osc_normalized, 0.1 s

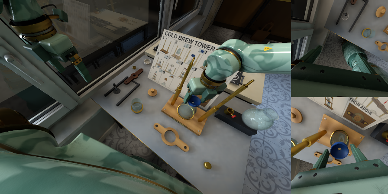R 481 -88 141, 0 0 -100, 42 -91 0, 68. L 328 351 278, 0 0 -100, 0 -100 0, 110. Base. Head 22 57. Camera 190 27 510, 51 21 -84, 38 -92 0

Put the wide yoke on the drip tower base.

[0.001, 0.000, 0.069, 0.000, 0.000, 0.000, -0.24, 0.000, 0.000, 0.000, 0.000, 0.000, 0.000, -1.00, 0.000, 0.000, 0.000, 0.000, 0.000]
